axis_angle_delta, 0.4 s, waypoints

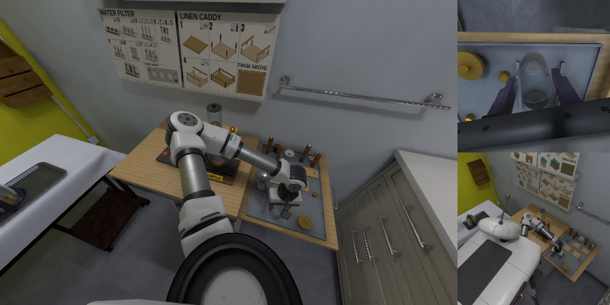R 531 -183 46, -1 0 -100, 1 100 0, 55. Base. Head 4 47. Camera 249 6 674, 68 5 -73, 7 -100 0

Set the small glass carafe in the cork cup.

position: 0.0 0.0 1.0; rotation: 0.97 -0.24 -0.01 0.4; gripper: 4.7
base: 0.0 0.0 0.0
head: -0.9 -0.7
